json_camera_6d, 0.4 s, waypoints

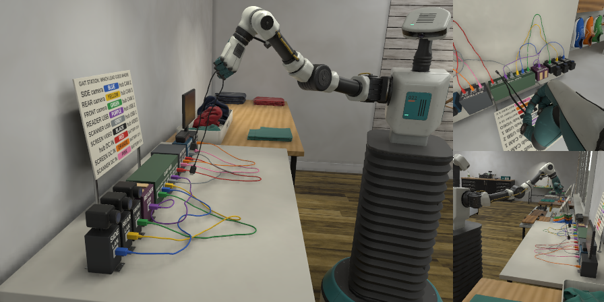R -35 -273 1244, -70 35 62, -1 87 -50, 0, tips 18 36 107, 20 49 107, 7 45 62, -10 43 56, -22 42 51. Base. Camera 1325, 2 -96 -28
{"arm": {"position": [-0.035, -0.273, 1.244], "rotation": [0.710, 0.357, 0.607, -0.008, 0.866, -0.500], "gripper": 0.000, "thumb": [0.018, 0.036, 0.107], "index": [0.020, 0.049, 0.107], "middle": [0.007, 0.045, 0.062], "ring": [-0.010, 0.043, 0.056], "little": [-0.022, 0.042, 0.051]}, "base": [0.000, 0.000, 0.000]}

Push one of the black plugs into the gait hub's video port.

{"arm": {"position": [-0.033, -0.273, 1.244], "rotation": [0.710, 0.357, 0.607, -0.008, 0.866, -0.500], "gripper": 0.001, "thumb": [0.018, 0.043, 0.103], "index": [0.021, 0.043, 0.103], "middle": [0.007, 0.045, 0.063], "ring": [-0.011, 0.044, 0.055], "little": [-0.022, 0.042, 0.051]}, "base": [0.000, 0.000, 0.000]}
